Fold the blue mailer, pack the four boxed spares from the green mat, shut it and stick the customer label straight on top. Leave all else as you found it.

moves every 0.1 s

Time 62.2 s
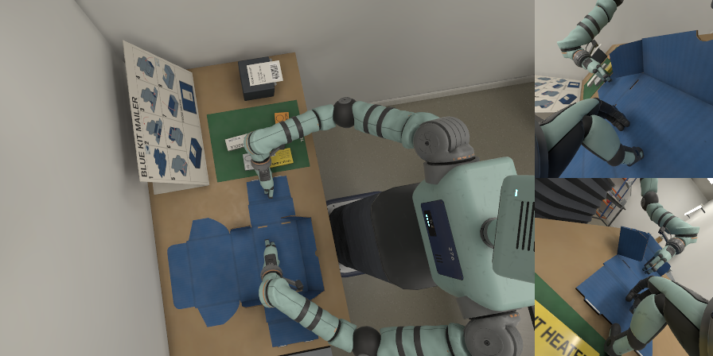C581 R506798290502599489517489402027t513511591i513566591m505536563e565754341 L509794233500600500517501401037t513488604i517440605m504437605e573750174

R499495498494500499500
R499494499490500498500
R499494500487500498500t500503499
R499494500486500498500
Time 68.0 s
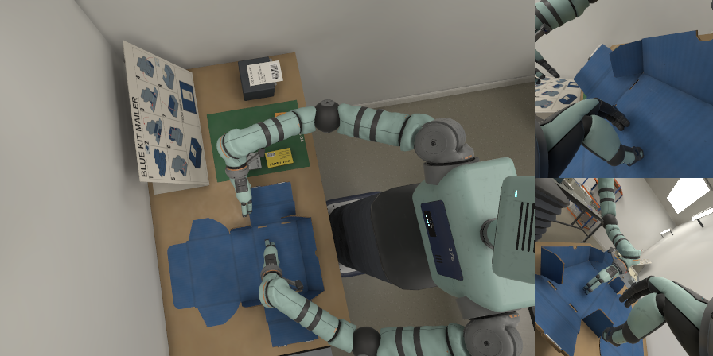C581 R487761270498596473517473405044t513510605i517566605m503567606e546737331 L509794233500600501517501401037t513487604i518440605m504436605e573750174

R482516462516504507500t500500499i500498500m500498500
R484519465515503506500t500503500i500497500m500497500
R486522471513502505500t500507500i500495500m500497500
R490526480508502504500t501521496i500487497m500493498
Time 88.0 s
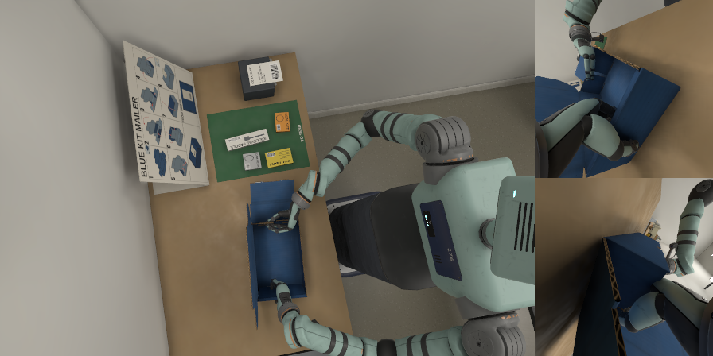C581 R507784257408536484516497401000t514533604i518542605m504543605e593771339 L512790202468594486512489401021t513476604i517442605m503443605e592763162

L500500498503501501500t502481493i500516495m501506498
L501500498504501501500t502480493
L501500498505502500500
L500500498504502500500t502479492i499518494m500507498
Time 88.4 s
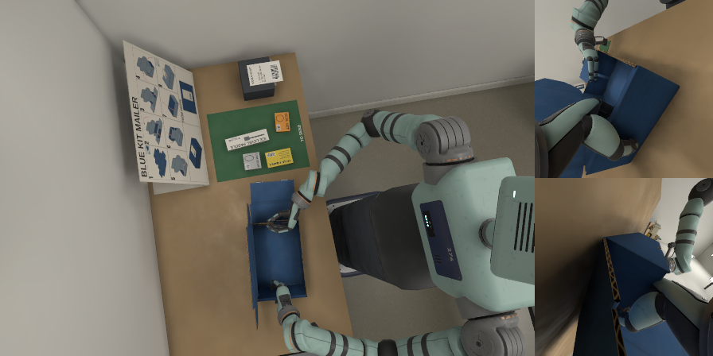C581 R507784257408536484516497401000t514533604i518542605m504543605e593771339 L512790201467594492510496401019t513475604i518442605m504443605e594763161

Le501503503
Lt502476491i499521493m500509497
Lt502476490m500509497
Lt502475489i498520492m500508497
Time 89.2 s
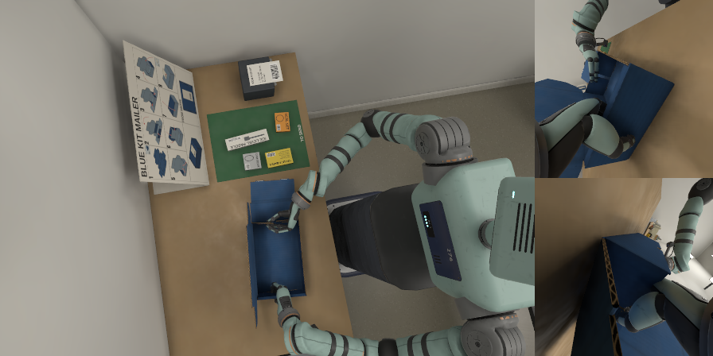C581 R507784257408535484516498401000t514533604i518542605m504542605e593772339 L512790201463593494510497401005t513468602i517451604m504450603e595765162

L501498504496499503500t501503500i501497500m500497500
L499499505494498493500t501503500i501496500m500497500
L499501504494497492500t500502500m500497500
L500501502496498497500t500502500i501496500m500496500
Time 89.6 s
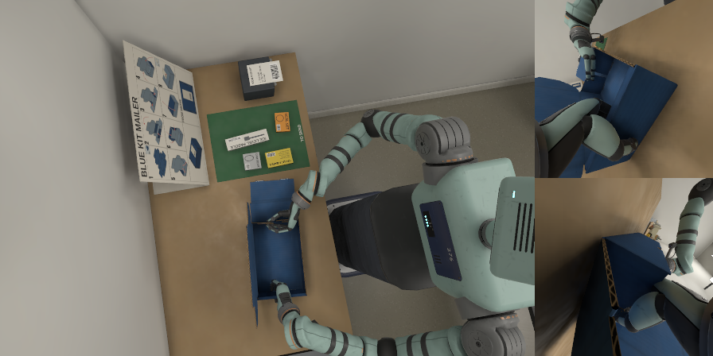C581 R507784257408535484516498401000t514533604i518542605m504542605e593772339 L512791202467593486512489401014t513474603i518447604m504447603e593764163

L501500501498499499500m500497500
Lt500501499
R499502500
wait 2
Rt505529484m500491494 Lt500499500
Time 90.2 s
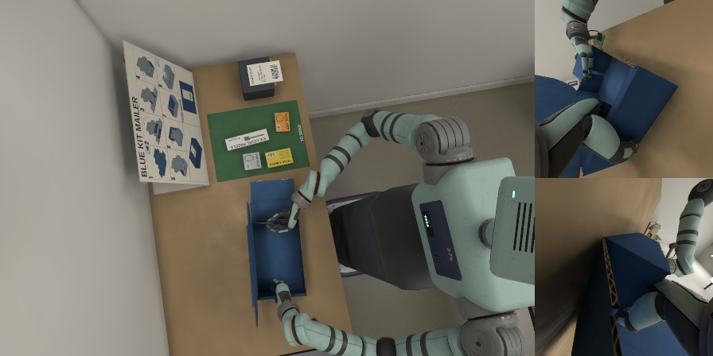C581 R507784257408535484516498401000t514533604i518542605m504542605e593772339 L512791202468593484513487402019t513476602i519445604m504444603e592764163

L500499499
hold
Rm502494496 L501499499
Lt500501501i499498501m500499501
Lt500503501m500498501
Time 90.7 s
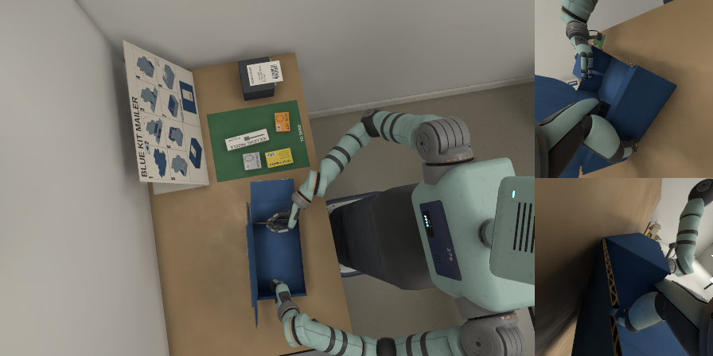C581 R507784257408536484516498401000t513533604i518542605m502543605e593772339 L512791201468593484513487402020t513476603i519443605m504444604e593764163

Lt500504502i499497501m500497501
Ri497478488m502492495 Lt500499501i499503500m500503501
L500499499501500501500m500503501
Lt500496500i500504500m500504500
Rt505529484m500491494 L501499499t500497500i500503500m500505500
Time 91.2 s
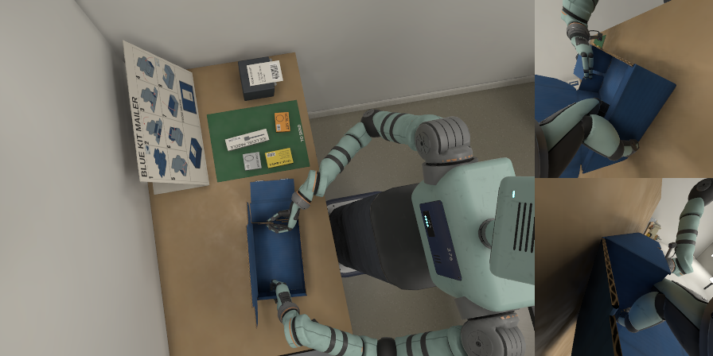C581 R507784257408535484516497401000t514533604i518542605m505543605e593772339 L512791201467593485513488402017t513476604i518446605m504445605e593764163

L501499499t500497500i500504500m500505500
L500499498t500497500i500504500m500505500
Rm498489494 L500499498501501500500i500504500m500505500
L501499499503501500500t499497500i500504500m500501500
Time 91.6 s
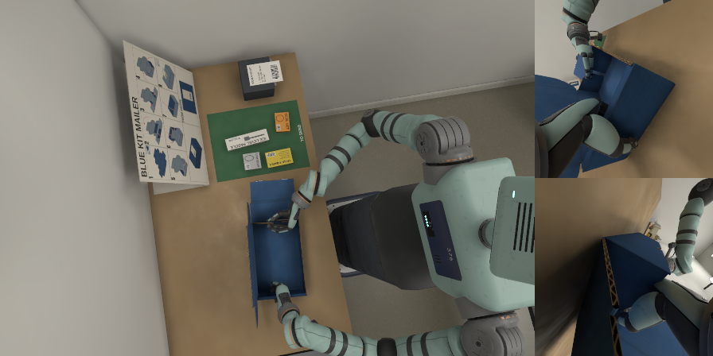C581 R507784257408535484516497401000t514533604i518542605m505542604e593772339 L512791201467593485512489401009t513472604i518450605m504451606e593764162

Rm499490494 L501499498504502500500t499497500i500504500m500499499
Rm501494496 L501499498505502501500t500501500i500501500m500501499
L501499499505501501500t501491497i499507497m500506498
L500499499503501500500t502480492i499514494m500509497
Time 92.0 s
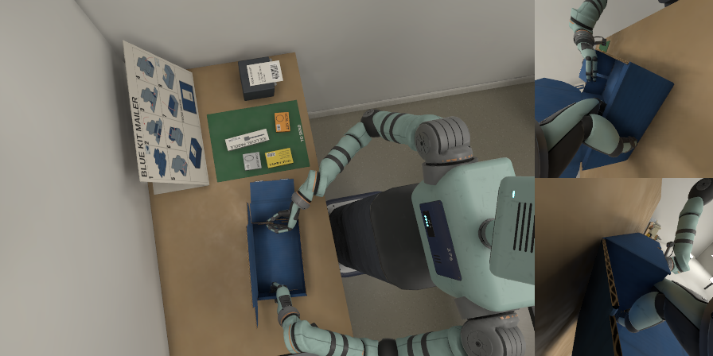C581 R507784257408536484516497401000t513533604i518542605m502543604e593772339 L512791201466594493510496401006t513471604i518452605m504451605e594764162

Lt504472485i499519490m500511495
Lt503473486i499518491
Lt503473486i499519491m501511495
L501498500500500503500t503478490i499515493m501509496
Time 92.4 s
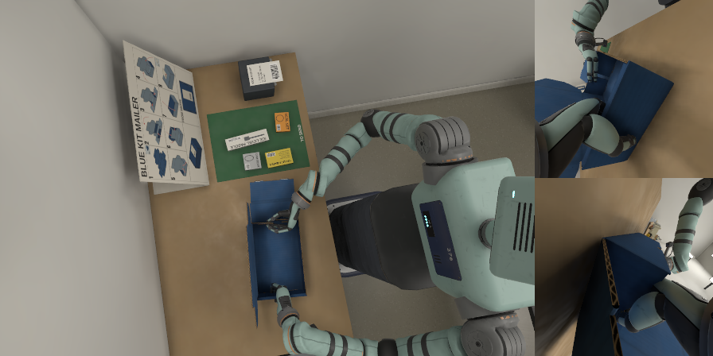C581 R507784257408536484516497401000t513533604i518542605m502543604e593772339 L512791201466594494509497400003t513469603i517453605m503453605e594764162

L502498500500500508500t502481492i499513494m501508496
L503499500501501512500t502483493i501512495m500507496
L503501500501501514500t502485494i503510496m500507497
L503502500501501513500t502486495e520512508
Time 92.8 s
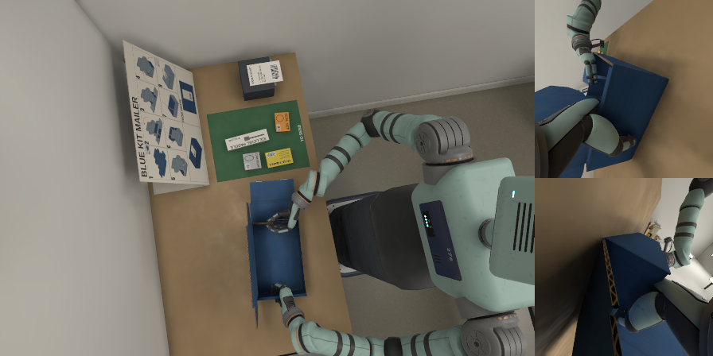C581 R507784257408536484516497401000t513533604i518542605m502543604e593772339 L512791200451587495509499400004t513469604i517453605m504452605e601768162

L503503500500501509500t501487496i500509497m500506498
L502505500499500506500t501488495i499508497
L501507500t501487495i499507497
L501508500500500501500t501488495m500505497
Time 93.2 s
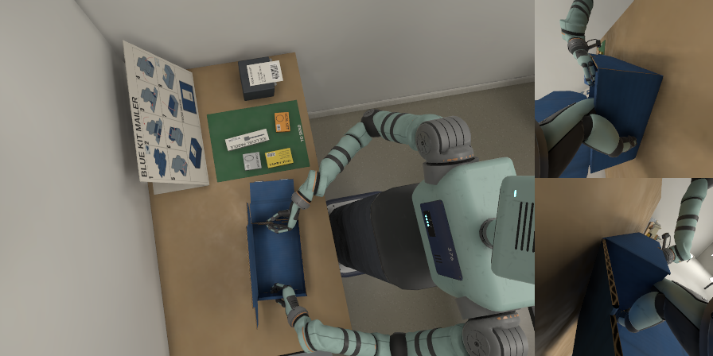C581 R507784257408536484516497401000t513533604i518542605m502543604e593771339 L512792201444582495509500400004t512471604i518454604m504453605e605771164

L501508500t502487496m500504498
Lt502487496
hold
Lt502487496
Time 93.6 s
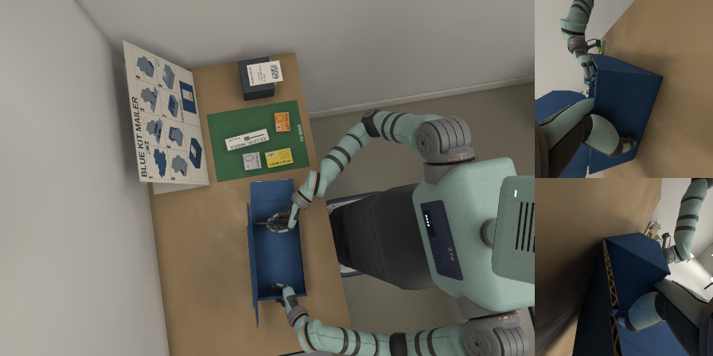C581 R507784257408536484516497401000t513533604i518542605m502543604e593771339 L512792201444583495509500400005t512471604i518454604m503454605e605771165

hold
R500499500500500500500
hold
hold
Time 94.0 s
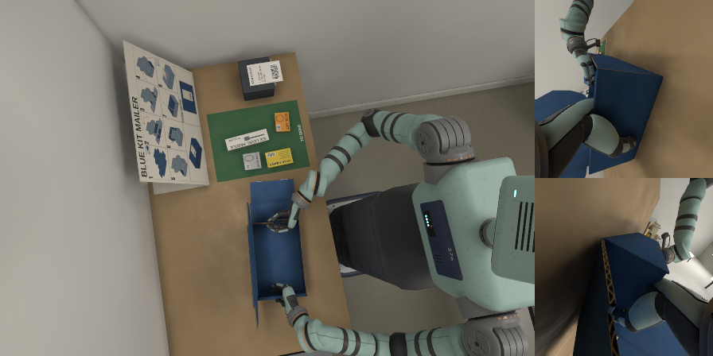C581 R507784257408537484516497401000t513533604i518542605m502543604e593771339 L512792201444583495509500400005t512471604i518454604m503454605e605771164

hold
Rt503520491i498485493m501495498 L501506499
Rt501505499i499496499m500499500 L501504499
Rt500499500i500501500m500501500 L501503499
Rt500499499i501501500m500501499
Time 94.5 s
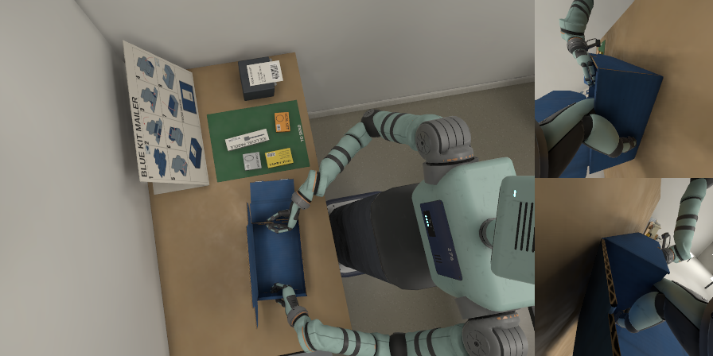C581 R507784257408536485516497401000t513530604i518542606m502543605e593771339 L512792201444583495509500400005t512471604i518454604m503453605e605771164

Rt500499499i501502500m500502499 L501503499
R500497500500500500500t500499499i501506501m500503500
R503486503500503495500t500495500i501511500m500508501
R506475507500505489500t500488500i501519499m500513501
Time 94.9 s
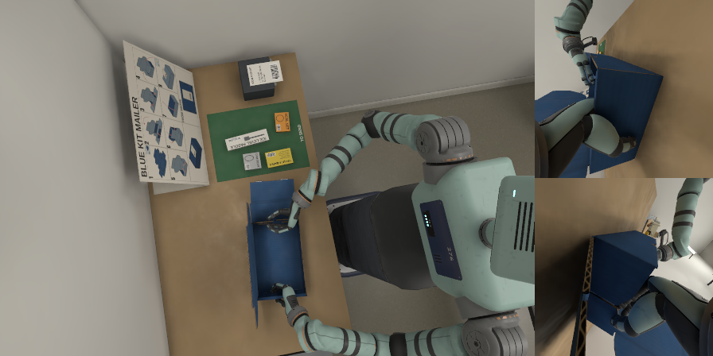C581 R508780259410542487512497401010t513526604i519548606m502549605e593772338 L512792201444583495509500400005t512471604i518454604m503453605e605771164

R507473511500503486500t500484501i499519499m501516501
R505476515499500485500t500483500i499519499m501517500
R504481518498496484500t500488500i499512500m501514500e481479525
R504484520497494484500t500494500
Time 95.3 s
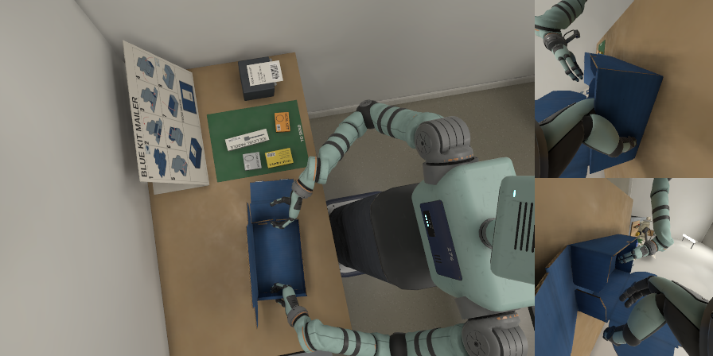C581 R511771266423561485513492401048t513509604i518569605m503569605e588766345 L512792201444583495509500400005t512471604i518454604m503453605e605771164

R504484521497493484500
R504485521496493484500
R503486521496493484500
R502487522495494484500
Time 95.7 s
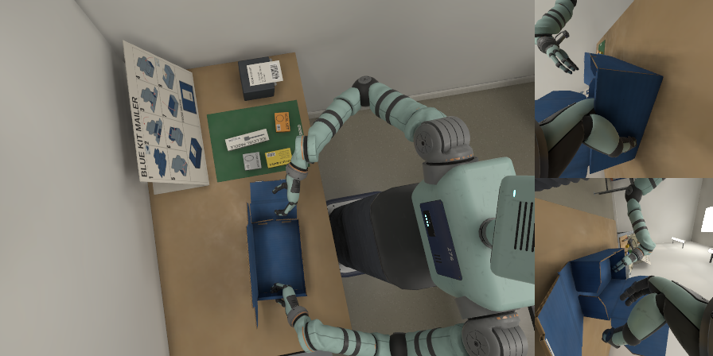C581 R513766275442577474520483404051t513507604i518570605m503571605e581752358 L512792201444583495509500400005t512471604i518454604m503453605e605771164

R500492524493497485500
R498498527490499487500
R497502529488501488500
R497504530487503488500
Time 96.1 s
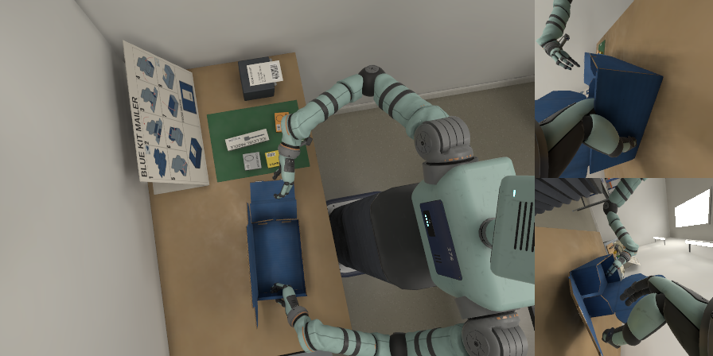C581 R512766287458582461515464408051t513507604i518570605m503571605e584746364 L512792201444583495509500400005t512471604i518454604m503453605e605771164

R497505529487503488500
R497506529488503488500
R496507528488503488500
R497510527488502488500
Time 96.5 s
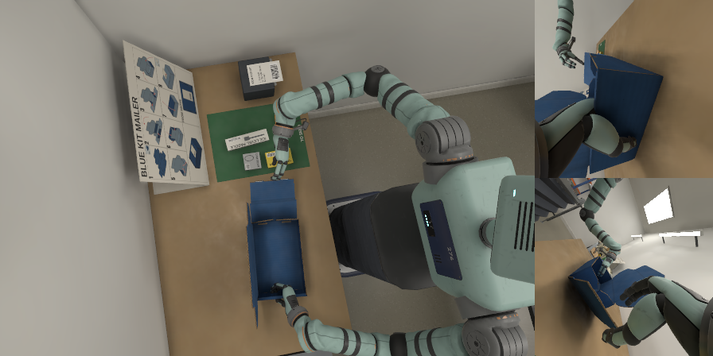C581 R511769300472579446503445417051t513507604i518570605m503571605e588748365 L512792201444583495509500400005t512471604i518454604m503453605e605771164

R498517524488501487500
R498525519489500487500e496515486
R497531508491500488500e492522477
R497532498493499489500e489522473
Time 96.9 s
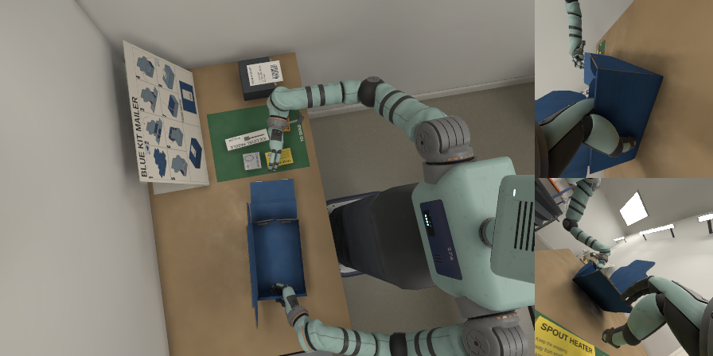C581 R510781307486573434491432427051t513507604i518570605m503571605e587755359 L512792201444583495509499400005t512471604i518454604m503453605e605771164

R499520496497499493500e492514482 L501503499
R500506497e498504494
Lt501488496
R501498499
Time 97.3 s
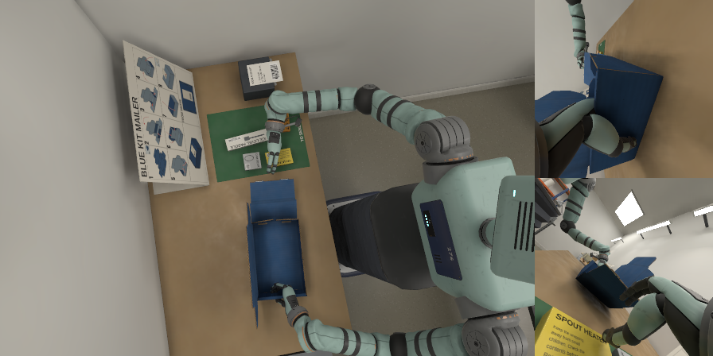C581 R509785306490573432489432428051t513507604i518570605m503571605e585758354 L512792201444583495509500400005t512471604i518454604m503453605e605771164

hold
hold
R501498499
R501497499
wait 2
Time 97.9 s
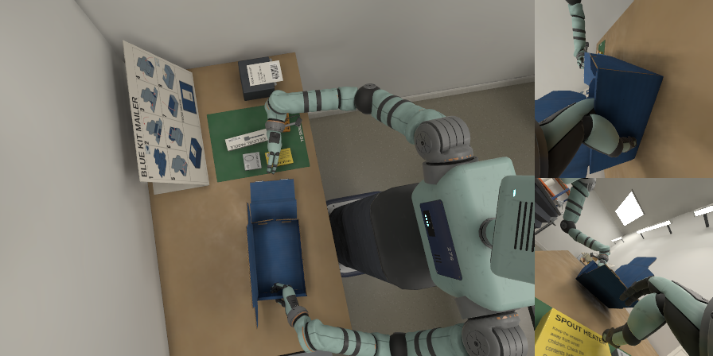C581 R509785306490573433489432428051t513507604i518570605m503571605e585758354 L512792201444583495509500400005t512471604i518454604m503453605e605771164

hold
R501504487498501501500
R501508474496501501500
R500501467496499501500
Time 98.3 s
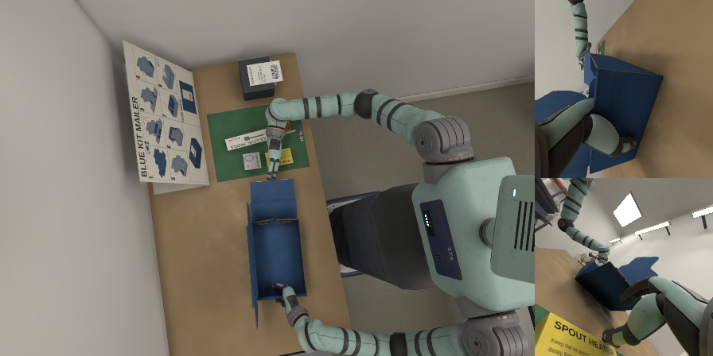C581 R510787298489570430489429431051t513507604i518570605m503571605e585761351 L512792201444583495509500400005t512471604i518454604m503453605e605771164

R499491465496496501500
R497489467495494501500
R495489470493493501500
R494486470492491500500e478503477
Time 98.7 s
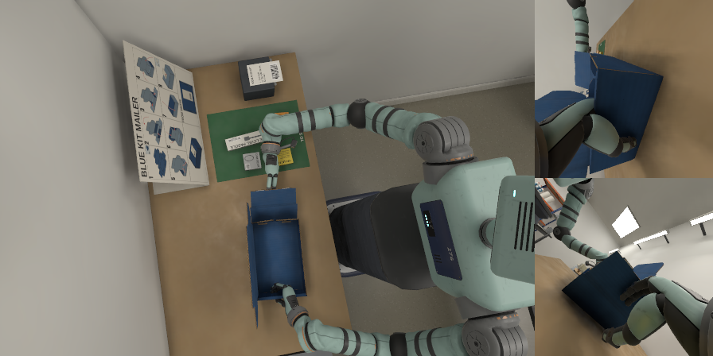C581 R508782284495563423496423437051t513507604i518570605m503571605e580763344 L512792201444583495509500400005t512471604i518454604m503453605e605771164

R493484469492490500500e476503472
R493485469491490500500e477502468
R494487469491491500500e479502465
R498490470492495500500e489505468
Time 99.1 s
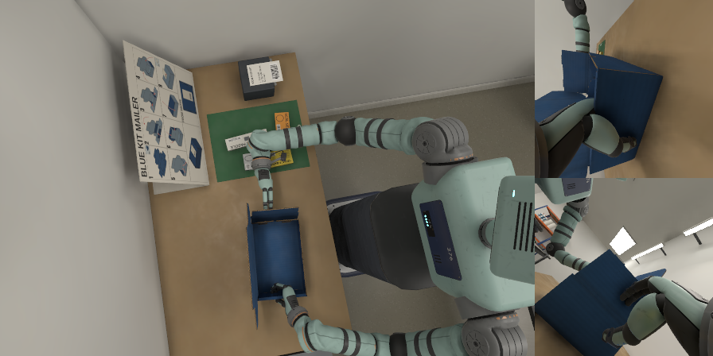C581 R505776271507552415504415448050t513507604i518570605m503571605e570764330 L512792201444583495509500400005t512471604i518454604m503453605e605771164

R501493472494499500500e498506476
R503496476495500500500i500501500
R503499480497500500500
R502502484504500500500
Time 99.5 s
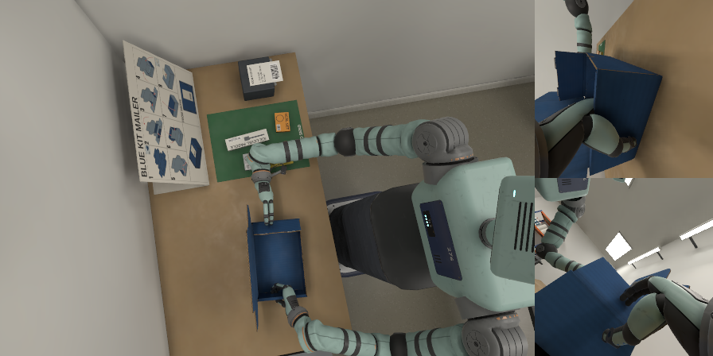C581 R506775261508547412504412453050t513507604i518569605m503571605e570766322 L512792201443582495509500400005t512471604i518454604m503453605e605771164

R501502486512500501500i500502500
R501502489517501501500
R502501492518501501500
R501500493518500502500i500499500
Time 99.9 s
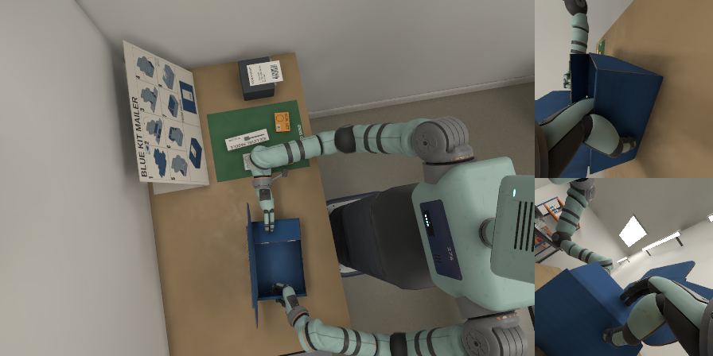C581 R507777257506567426505426433051t513507604i518571605m503570604e569766324 L512792201444582494509499400005t512471604i518454604m503454605e605771164

R501501493519500502500i500499500m501502501
R501501494519500501500
R501501494518500501500
R501502494518500501500m500501501
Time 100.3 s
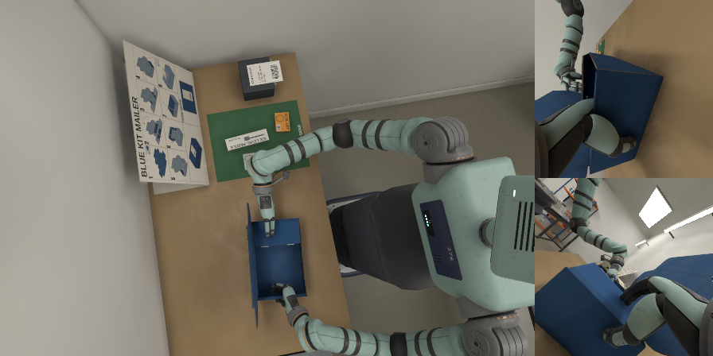C581 R507778256504583445507445417051t513507604i518570605m504571605e566762327 L512792201444582494509499400005t512471604i518454604m503454605e605771164

R501502494519500501500
R501502494519499501500
R501502495517499501500 Lt500488496i500506498
R501501497510500501500
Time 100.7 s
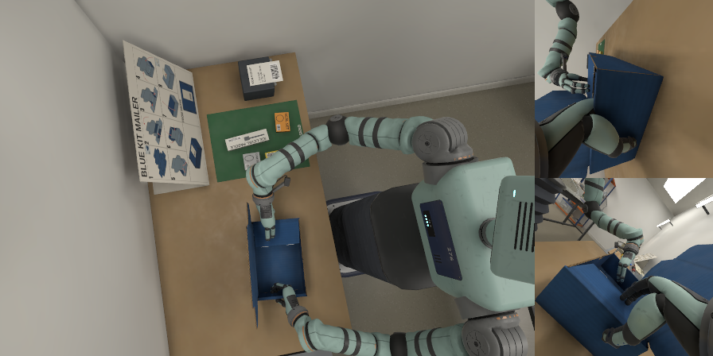C581 R507780255503596471508471405051t513507604i518570605m504572606e560757328 L512792201444582494509499400005t512471604i518454604m503453605e605771164

Rm499499500
hold
hold
R501504499506500504500t500506500i500495500m500494500
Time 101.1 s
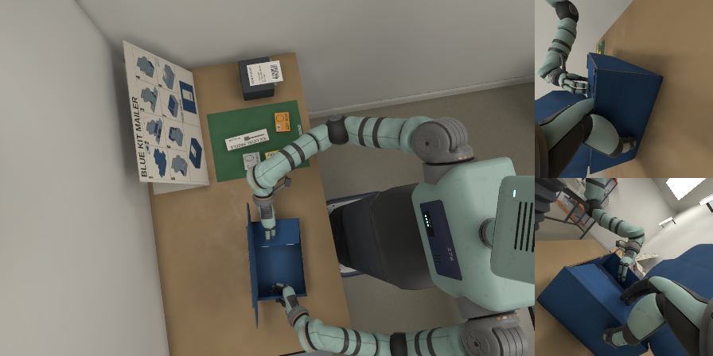C581 R507780255502596473508473404051t513508604i518570605m503572606e560757329 L512792201444582494509499400005t511471604i518454604m503453605e605771164

R501508500511500509500t500511500m500489500
R502510501513501511500t500505500i500495500m500493500
R502512502513502512500t500499500i500499500m500499499
R502512502513502512500t500504500i500496500m500499499
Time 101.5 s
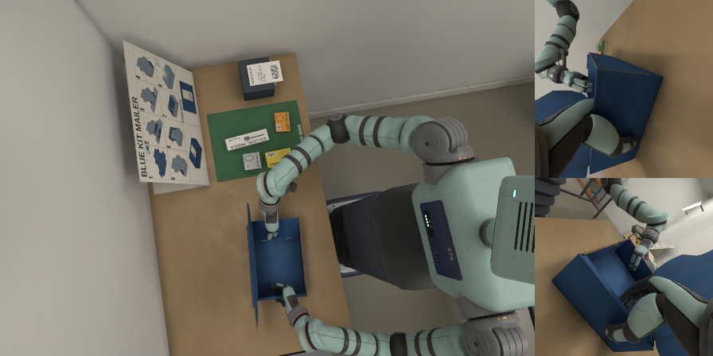C581 R507785256484598492509494401041t513513604i518566605m503566605e561757330 L512792201444582494509499400005t511471604i518454604m503453605e605771164

R502511502513502512500t500505499
R502509502511502511500t500507499i500495499m500497499e507507499
R502508502508502510500t500505499i500494499m500496499
R501505502505502508500t500504500m500497500
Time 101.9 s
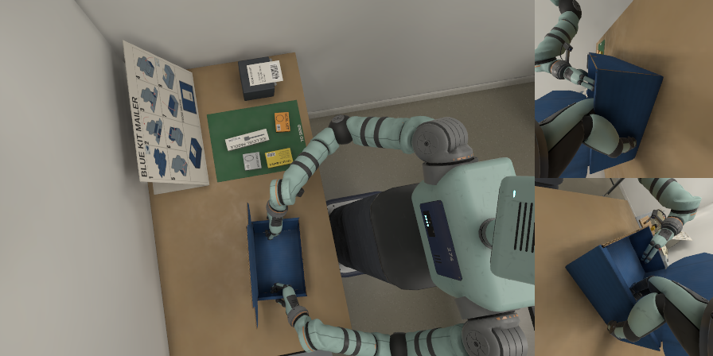C581 R507789257468595507506509401030t513520604i518562605m503563604e564760330 L512792201444582494509499400005t511471604i518454604m503453605e605771164

R501503501503501505500i500496500m500498500
R501502500t500503500i500496500m500498500
R501500500501500501500i500496500m500498500
Rt500502500i500495500m500497500
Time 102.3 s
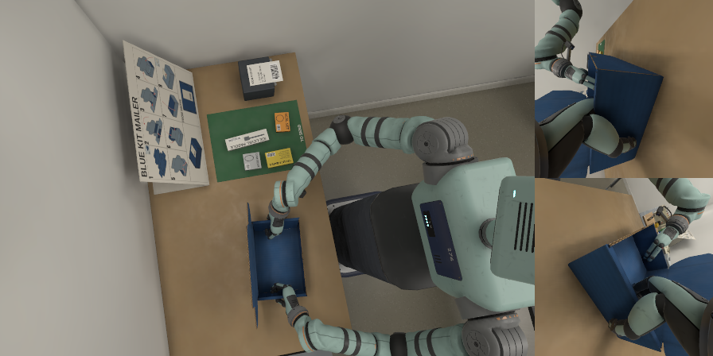C581 R507790258465593509505511401026t513523604i517561605m503561605e565761330 L512792201444582494509499400005t511471604i518454604m503453605e605771164

R500500501t500495501i500499501m500499501
Rt500499501i500501501m500501501
Rt500503500i500501500m500501500
hold
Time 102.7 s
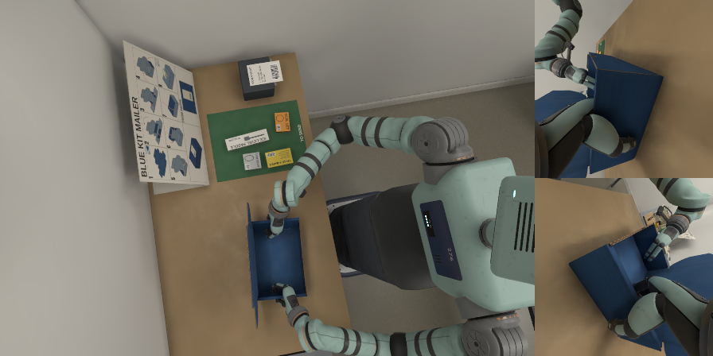C581 R507790258465593509505511401027t513523604i517563606m503562605e565761330 L512792201444582494509499400005t511471604i518454604m503453605e605771164

Rt500504500
Rt500503500
hold
Rt500503500
Rt500499500
Rt501510497i500491498m500496499
Rt502521491i500484496m500492498
